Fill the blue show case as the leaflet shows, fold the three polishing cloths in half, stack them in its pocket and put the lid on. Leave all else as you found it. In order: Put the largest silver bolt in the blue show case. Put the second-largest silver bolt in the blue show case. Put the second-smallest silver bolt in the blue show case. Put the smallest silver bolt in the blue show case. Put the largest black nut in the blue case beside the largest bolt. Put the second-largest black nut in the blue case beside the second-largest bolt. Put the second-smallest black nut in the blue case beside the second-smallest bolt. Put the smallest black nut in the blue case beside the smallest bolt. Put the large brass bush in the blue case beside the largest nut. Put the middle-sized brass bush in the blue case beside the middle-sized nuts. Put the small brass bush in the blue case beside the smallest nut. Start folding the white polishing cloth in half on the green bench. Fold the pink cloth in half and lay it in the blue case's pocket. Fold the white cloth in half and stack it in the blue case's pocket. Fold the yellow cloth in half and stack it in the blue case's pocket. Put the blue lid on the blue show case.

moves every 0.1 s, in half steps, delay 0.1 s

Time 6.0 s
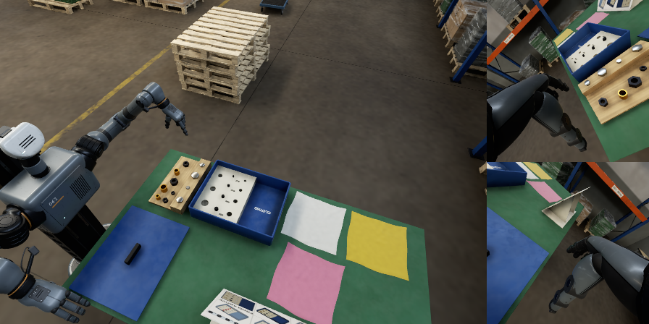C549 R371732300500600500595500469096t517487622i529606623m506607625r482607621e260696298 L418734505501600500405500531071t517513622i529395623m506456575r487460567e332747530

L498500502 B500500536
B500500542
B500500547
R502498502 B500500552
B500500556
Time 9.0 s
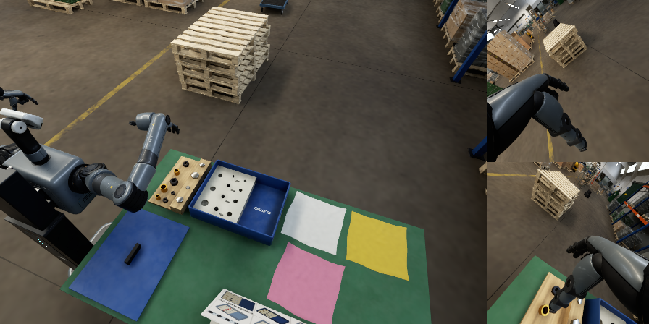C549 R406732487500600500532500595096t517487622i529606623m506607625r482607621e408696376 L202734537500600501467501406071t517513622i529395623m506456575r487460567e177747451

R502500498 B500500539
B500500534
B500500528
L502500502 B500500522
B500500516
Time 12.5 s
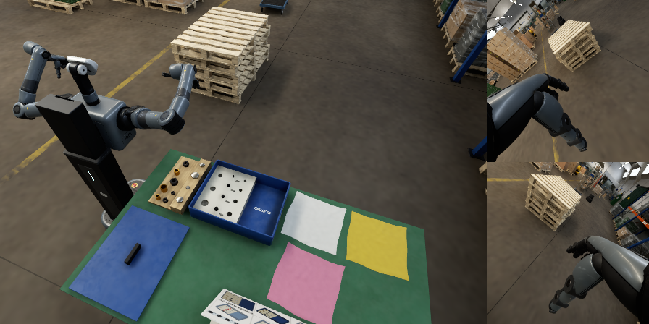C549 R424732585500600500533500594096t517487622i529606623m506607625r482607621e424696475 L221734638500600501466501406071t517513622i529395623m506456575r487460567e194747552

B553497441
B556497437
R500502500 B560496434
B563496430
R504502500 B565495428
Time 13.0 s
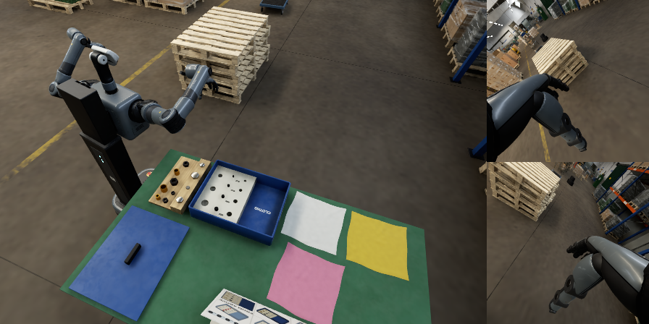C549 R452731583500600500555500583096t517487622i529606623m506607625r482607621e425696476 L267734683500600501445501416071t517513622i529395623m506456575r487460567e221747606

B567495426
B569495423
B571495423
B572494421
B573494419
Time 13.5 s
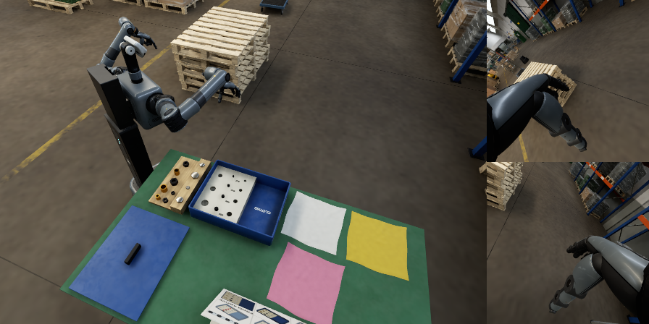C549 R485732573500600500577500564096t517487622i529606623m506607625r482607621e428696478 L336734722500600500423501436071t517513622i529395623m506456575r487460567e270747662

L504498498 B573494419
B572494421
B572494420
B572494421
B571494423
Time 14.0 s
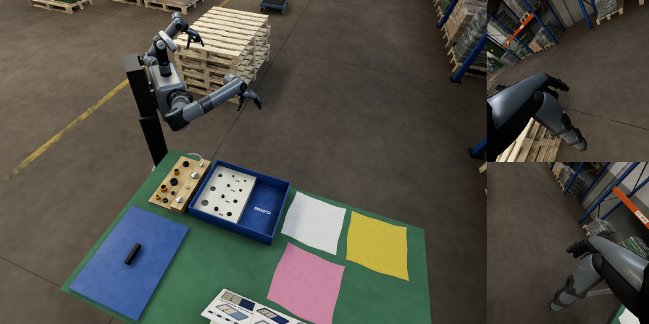C549 R514732551500600500593500536096t517487622i529606623m506607625r482607621e430696479 L421734739500600500407500464071t517513622i529395623m506456575r487460567e338746703

B569494424
B567495426
B566495429
L496498498 B563495431
B560495433
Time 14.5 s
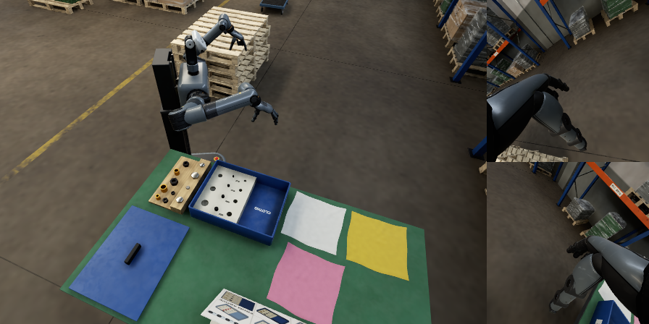C549 R535732523500600500600500507096t517487622i529606623m506607625r482607621e433696479 L501734730500600500400500493071t517513622i529395623m506456575r487460567e412746720

B557496439
B554496444
B550497447
B546497451
B542497457
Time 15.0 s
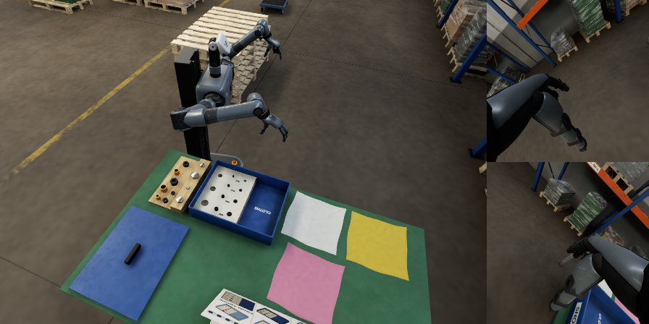C549 R545732496500600500598500482096t517487622i529606623m506607625r482607621e435696478 L563734705500600500402500518071t517513622i529395623m506456575r487460567e474746718

R498500500 B538498461
L496498502 B533498468
R500498502 B528499474
B524499479
B519499485
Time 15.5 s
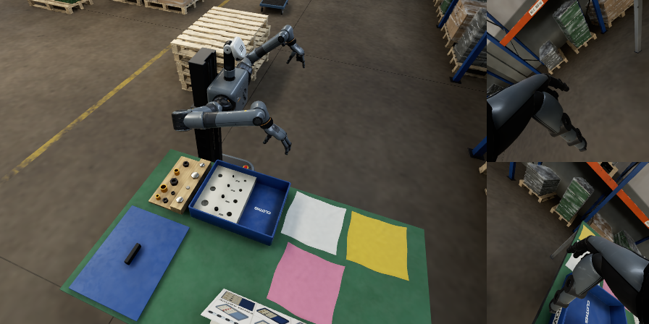C549 R547732477500600500594500466096t517487622i529606623m506607625r482607621e436696477 L599734681500600500406500533071t517513622i529395623m506456575r487460567e513747708

R500500502500498500500 L498500502 B514499488
B509500494
B504500497
B500500496
B499500490
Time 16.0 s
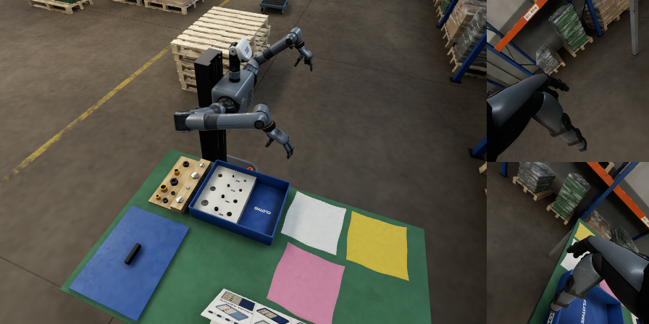C549 R549732472500600500593500463096t517487622i529606623m506607625r482607621e438696476 L609734673500600500407500537071t517513622i529395623m506456575r487460567e524747703

B500500482
B500500474
R500502496 L502500496 B500500469
B500500464
R496498500 B500500458
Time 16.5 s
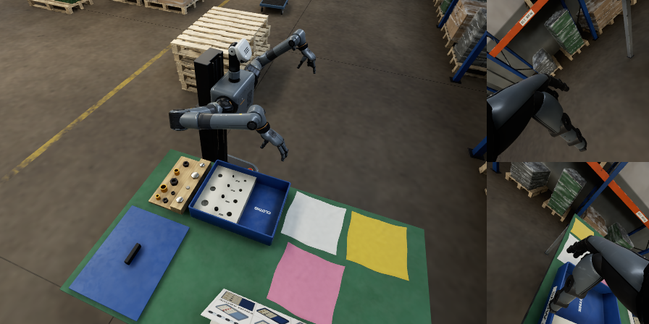C549 R541732467500600500590500457096t517487622i529606623m506607625r482607621e431696479 L614734664501600500410501543071t517513622i529395623m506456575r487460567e532747700

B500500453
R500500500500502500500 L500500498 B500500448
B499500443
B499499438
B500499433
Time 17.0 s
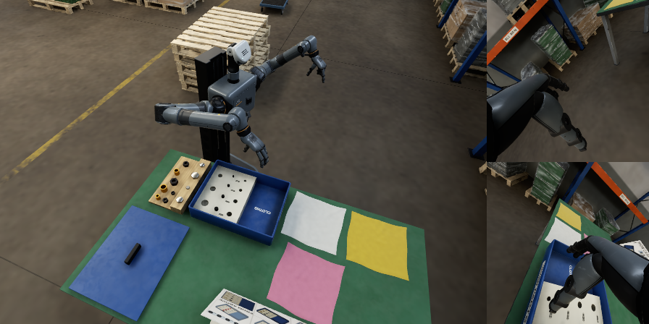C549 R517732458500600500580500441096t517487622i529606623m506607625r482607621e411696490 L626734638501600500420500559071t517513622i529395623m506456575r487460567e552747688

R498500500 B500499429
L502500498 B499499426
B499499423
B499499420
B499499418
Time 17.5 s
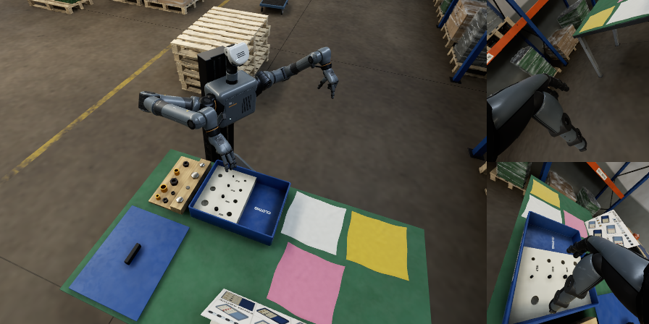C549 R481732453500600500561500421096t517487622i529606623m506607625r482607621e387696513 L634734596500600500439500579071t517513622i529395623m506456575r487460567e577747665

R498500500 B500499417
B500499416
B499499416
B499499417
B499499417
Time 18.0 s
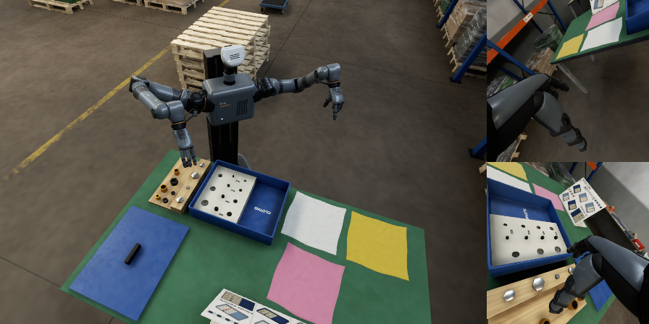C549 R438732459500600500533500406096t517487622i529606623m506607625r482607621e369696545 L629734547500600500466500594071t517513622i529395623m506456575r487460567e596747630

B499499419
B499499421
B499499423
B499499426
B499499430
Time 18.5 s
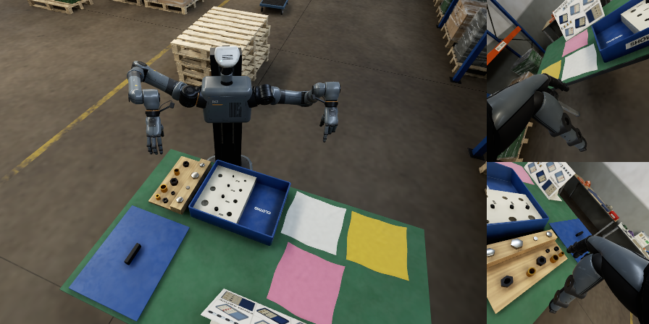C549 R401732478500600500503500400096t517487622i529606623m506607625r482607621e361696581 L610734503500600500497500600071t517513622i529395623m506456575r487460567e603747593

B499499434
B498498439
R502500498 B498498444
B499498449
B499498454
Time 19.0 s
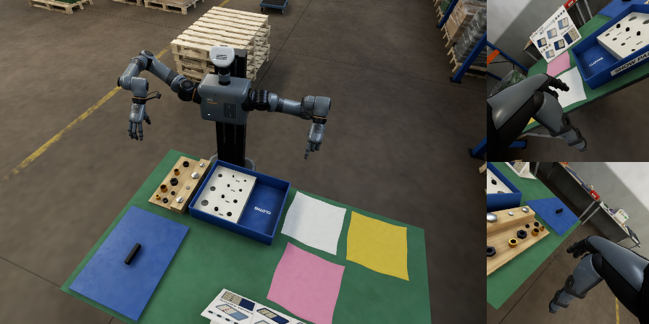C549 R376732500500600500479500402096t517487622i529606623m506607625r482607621e363696610 L585734474500600500521500598071t517513622i529395623m506456575r487460567e601746562

L500500500 B499498461
L502500502 B499498467
B499498473
B499498479
B499498486
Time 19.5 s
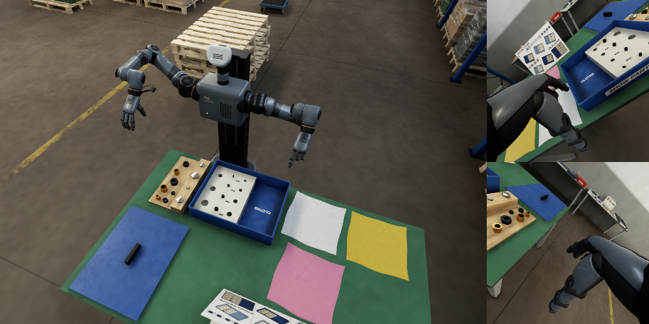C549 R365732516500600500465500406096t517487622i529606623m506607625r482607621e367696627 L567734460500600499535500594071t517513622i529395623m506456575r487460567e596747545

R502498498 L502500502 B499498493
R502498498500498500500
hold
hold
hold
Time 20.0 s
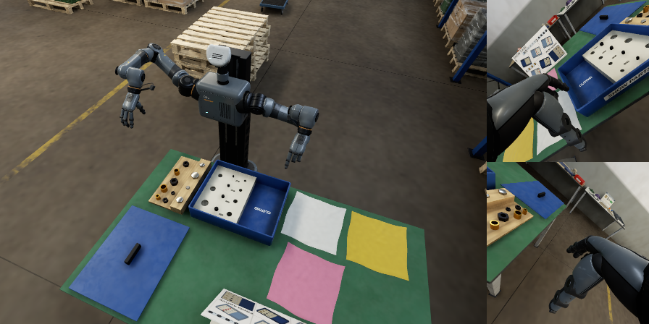C549 R363732519500600500463500407096t517487622i529606623m506607625r482607621e368696630 L564734458500600499538501593071t517513622i529395623m506456575r487460567e595747542

B500500500
L496502498500500502500
L490504496502500504500
L482508492504500506500e496508486
L474510488504500508500e492514480
L466514484506498510500e490514474
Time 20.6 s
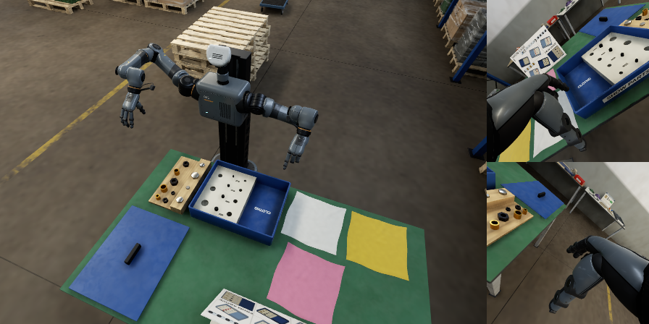C549 R363732519500600500463500407096t517487622i529606623m506607625r482607621e368696630 L562735457497600501538500593071t517513622i529395623m506456575r487460567e594748541

L458516482508498514500e490514472
L450516482508500516500e486518468
L440516480508500516500e484516464
L430516478510500516500e480516456
L420516478514502516500e476518450
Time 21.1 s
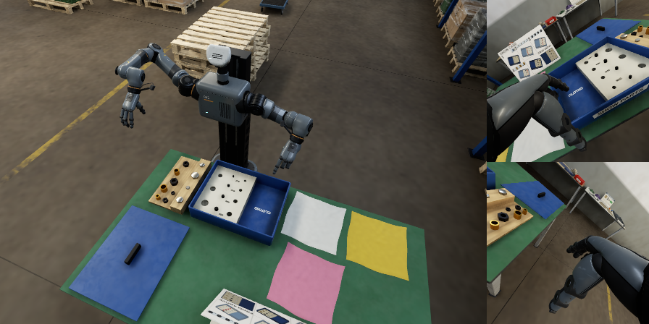C549 R363732519500600500463500407096t517487622i529606623m506607625r482607621e368696630 L549739452485598508537498593071t517513622i529395623m506456575r487460567e591752532

L412514480514502516500e472516446
L404512482514502516500e470514446
L396508486516502514500e466510440
L388504490518502512500e462504436
L382500496518502510500e458500436
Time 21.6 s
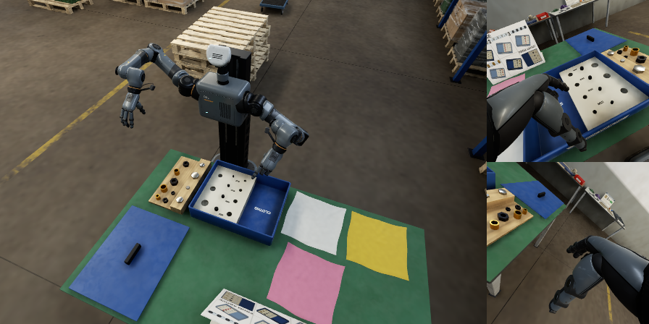C549 R363732519500600500463500407096t517487622i529606623m506607625r482607621e368696630 L523742448471593523540490591071t517513622i529395623m506456575r487460567e583755517

L378496502516502508500e454494436
L378494510516502504500e452488436
L378494516516502500500e450480436
L378494522514500498500e446474438
L382494530512500494500e446466442
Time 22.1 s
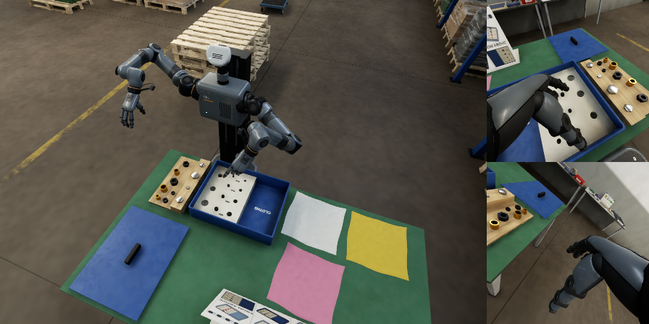C549 R363732519500600500463500407096t517487622i529606623m506607625r482607621e368696630 L490741450469586539543476587071t517513622i529395623m506456575r487460567e570751498

L388494534512498490500e444458444
L396496538508496488500e444452450
L404500540504492484500e446446456
L416502538502490482500e450438462
L426506536500488482500e450436468
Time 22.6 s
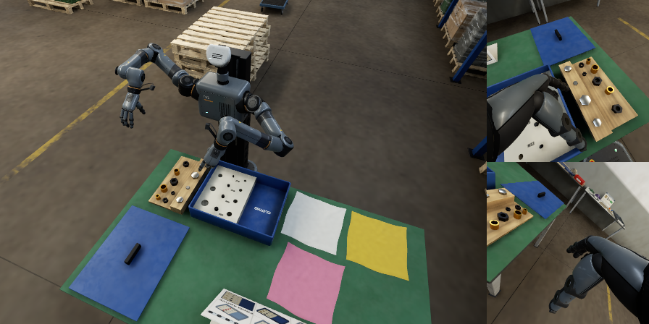C549 R363732519500600500463500407096t517487622i529606623m506607625r482607621e368696630 L460741459477586547537463585071t517513622i529395623m506456575r487460567e554739483

L438508532496486482500e454434476
L448510528492484480500e456434480
L460510520490482480500e460428488
L470512512486478482500e462430494
L478508506484478484500e464436498
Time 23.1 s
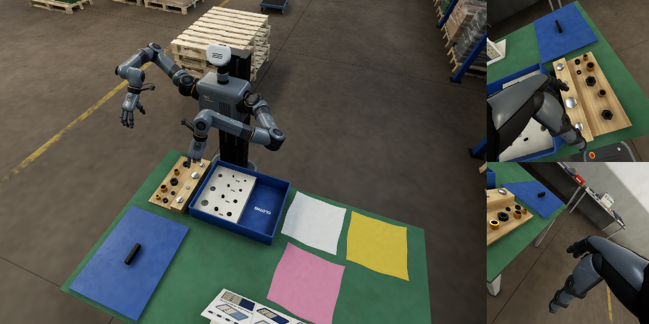C549 R363732519500600500463500407096t517487622i529606623m506607625r482607621e368696630 L444744467489591540517462591071t517513622i529395623m506456575r487460567e541720477

L486506500484478484500e468436502
L494506494482478486500e472434508
L500504488482478488500e478438512
L504498484482478490500e480444514
L506496482480478492500e482450514
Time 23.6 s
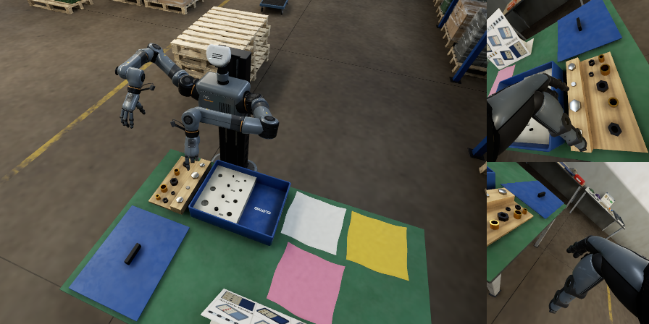C549 R363732519500600500463500407096t517487622i529606623m506607625r482607621e368696630 L441746466495597524491476597071t517513622i529395623m506456575r487460567e533702478

L508494482482480494500e484456514
L510492482484482494500e488460514
L512492482484484494500e490464514
L510492484486488496500e492470514
L508492488490490498500e494478512
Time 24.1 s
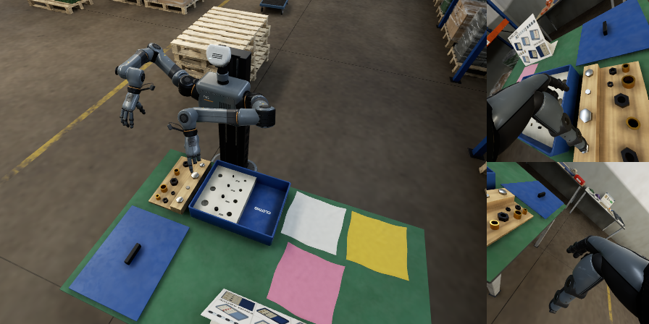C549 R363732519500600500463500407096t517487622i529606623m506607625r482607621e368696630 L443744460499600507472493596071t517513622i529395623m506456575r487460567e529690482

L508494490492492498500e496484508
L506496492494494498500e498488506
hold
hold
hold
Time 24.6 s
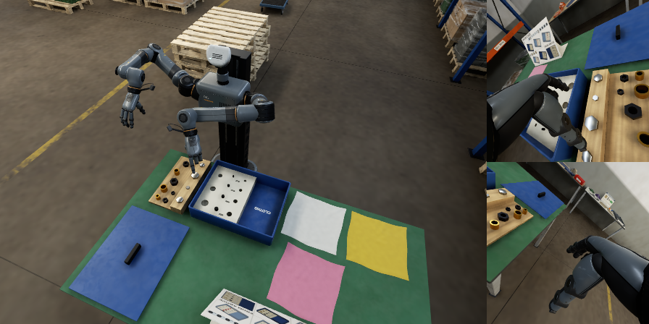C549 R363732519500600500463500407096t517487622i529606623m506607625r482607621e368697630 L445743457500600500466500594071t517513622i529395623m506456575r487460567e528686484

L500504500t500496501i499509501
L500512502t500490502i499515502
L502518502t500490501i499515497
L502520502t500489500i499513491
L500520502t500489495i499512485
L500522502t500487488i500507490
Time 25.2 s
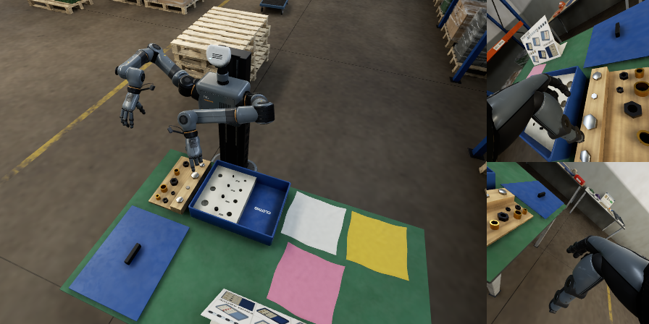C549 R363732519500600500463500407096t517487622i529606623m506607625r482607621e368697630 L445747458500600500466500594050t517501624i527415621m506456575r487460567e527687483

L502524502500502500500t500488485i500503494
L502524502t500492495i500502499
L500522502t500491502i499511496m500500498r500500498
L500522502t500499497i500501499m500501500r500501500
L500524502t501494495i500505498m500500499r500500499
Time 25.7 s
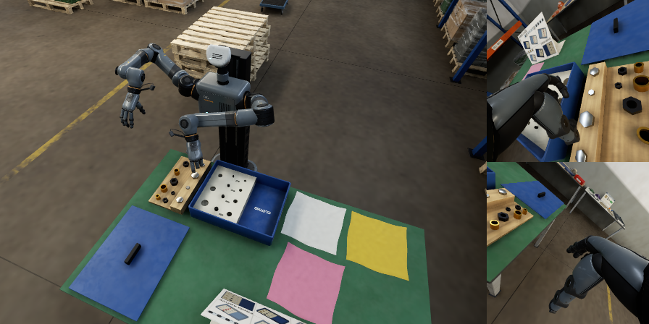C549 R363732519500600500463500407096t517487622i529606623m506607625r482607621e368697630 L445753458500600500467500594026t517483613i526426609m506456574r487460566e527689482

L500524502t500503495i501495501m500500501r500500501
L500522504
L500522504500502500500
L502520502e498502498
L502518500i500499500
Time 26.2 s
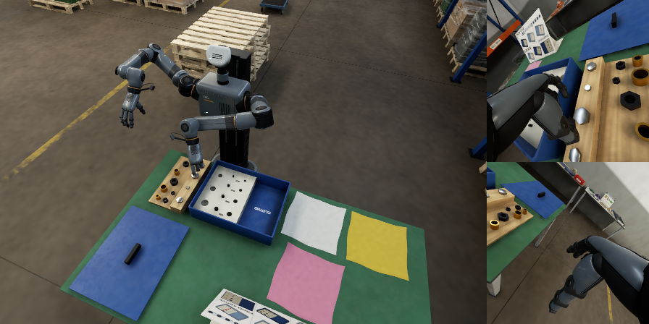C549 R363732519500600500463500407096t517487622i529606623m506607625r482607621e368697630 L445759459500600500467500594028t517484608i527424609m506456575r487460566e526692481

L500516502
L500512502
L500504500
hold
hold
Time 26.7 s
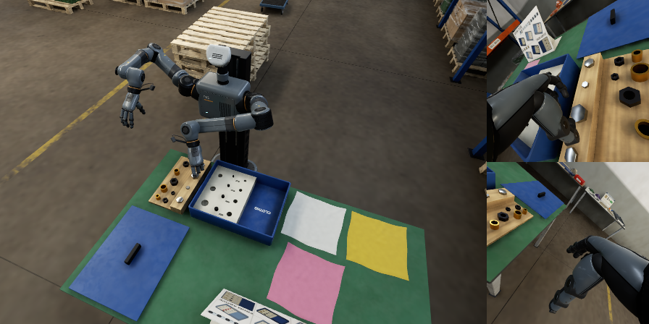C549 R363732519500600500463500407096t517487622i529606623m506607625r482607621e368696630 L445763459500600500467500595028t517484608i527423609m506456575r487460567e526693480

L500502500
L500506500
L502510500
L502512500
L502512500
L500512500500502502500
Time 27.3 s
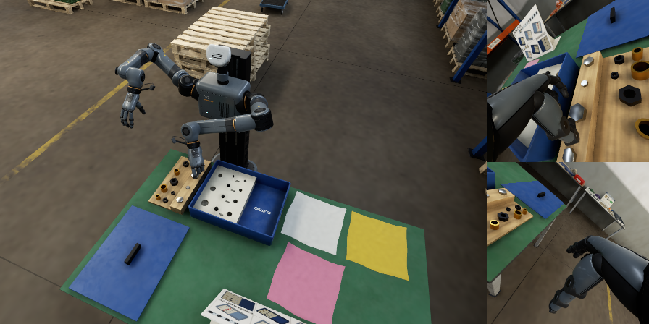C549 R363732519500600500463500407096t517487622i529606623m506607625r482607621e368696630 L445765459500600500467500595028t517484608i527423609m506456575r487460567e526694480

L500512500
L502510500
L502510500
L500510500
L500510500
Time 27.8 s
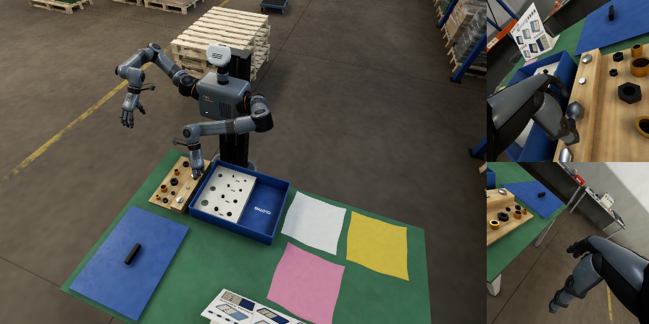C549 R363732519500600500463500407096t517487622i529606623m506607625r482607621e368696630 L446768459499600500468500595028t517484608i527423609m506456575r487460567e526695479

L500512500
L500512500
L500510500
L500510500
L500512500
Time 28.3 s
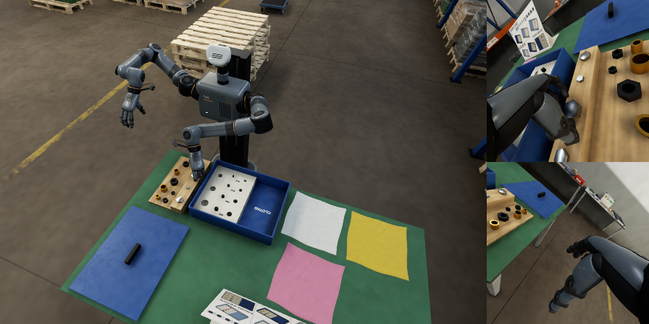C549 R363732519500600500463500407096t517487622i529606623m506607625r482607621e368696630 L445771459499600500468500595028t517484608i527423609m506456575r487460567e525697479

L500510500
L500510500
L502510500
L502510500
L500508500
